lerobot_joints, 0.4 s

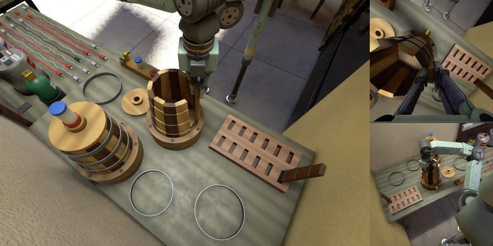R joints 55 109 -64 111 -61 105 -135, 616 47 246, -1 3 -100, -35 94 4, 11. Torso joints 608. Base. Camera 914 148 652, -41 -19 -89, -41 91 -1
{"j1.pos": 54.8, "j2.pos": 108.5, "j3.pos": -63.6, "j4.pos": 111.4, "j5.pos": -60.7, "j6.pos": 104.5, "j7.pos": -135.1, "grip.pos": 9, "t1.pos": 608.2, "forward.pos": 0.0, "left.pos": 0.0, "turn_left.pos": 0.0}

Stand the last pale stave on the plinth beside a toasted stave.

{"j1.pos": 56.6, "j2.pos": 106.4, "j3.pos": -64.0, "j4.pos": 111.4, "j5.pos": -60.8, "j6.pos": 103.5, "j7.pos": -137.1, "grip.pos": 0, "t1.pos": 608.2, "forward.pos": -0.2, "left.pos": 0.0, "turn_left.pos": 0.0}
